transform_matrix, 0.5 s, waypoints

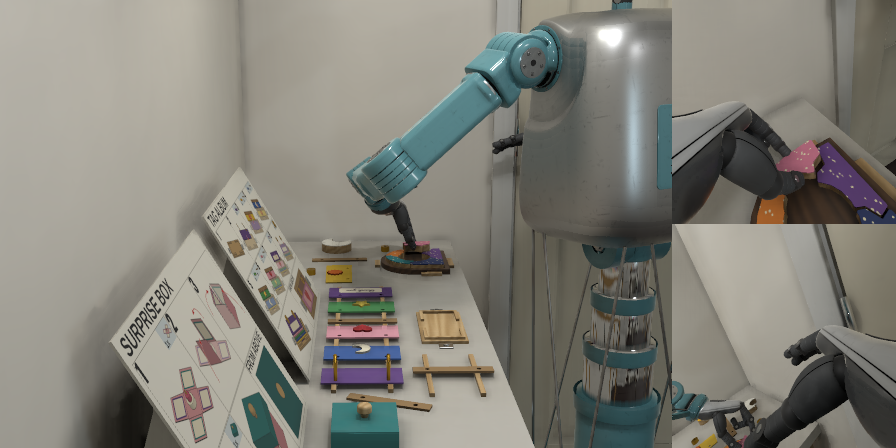R 332 40 228, 11 93 -35, 97 -3 24, 96, tips 15 -12 123, 21 106 124, 4 106 125. L 395 263 40, -20 -37 -91, -86 51 -1, 12, tips 15 -28 124, 15 -66 125, 6 -44 63. Base. Camera -1290 1220 552, 88 -40 -24, -42 -91 -2
right matrix: -0.212 0.971 0.113 0.332 0.364 -0.029 0.931 0.040 0.907 0.238 -0.347 0.228; gripper: 0.096; thumb: 0.015 -0.012 0.123; index: 0.021 0.106 0.124; middle: 0.004 0.106 0.125
left matrix: -0.464 -0.862 -0.203 0.395 -0.780 0.506 -0.368 0.263 0.420 -0.012 -0.907 0.040; gripper: 0.012; thumb: 0.015 -0.028 0.124; index: 0.015 -0.066 0.125; middle: 0.006 -0.044 0.063
base: 0.000 0.000 0.000

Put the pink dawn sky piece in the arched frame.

right matrix: -0.212 0.971 0.113 0.332 0.364 -0.029 0.931 0.040 0.907 0.239 -0.347 0.228
left matrix: -0.544 -0.804 -0.241 0.390 -0.727 0.595 -0.343 0.264 0.419 -0.012 -0.908 0.031; gripper: 0.000; thumb: 0.016 -0.041 0.121; index: 0.017 -0.053 0.122
